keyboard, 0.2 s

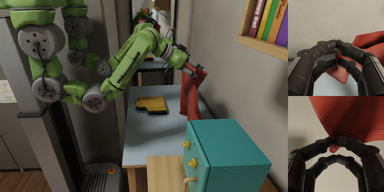R 217 254 673, 83 54 14, -17 0 99, 0, tips 18 -9 145, 18 5 143, -18 5 143, -18 -5 143. L 209 252 877, 85 50 -16, -19 0 -98, 0, tips 19 4 147, 18 -5 147, -18 -5 142, -18 10 146. Base. Camera 1444, -1 48 88, 100 2 0

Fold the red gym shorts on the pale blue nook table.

R> a4 f5 L> a5 f5
